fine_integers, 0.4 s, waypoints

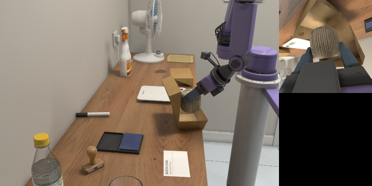R 244 88 123, 62 -34 -71, 48 88 0, 71. Camera 289 1056 538, 14 -91 -39, -99 -15 0
24355,8793,12321,5927,22985,-2428,7056

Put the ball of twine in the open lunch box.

25044,9061,8826,5912,22898,-2451,6065
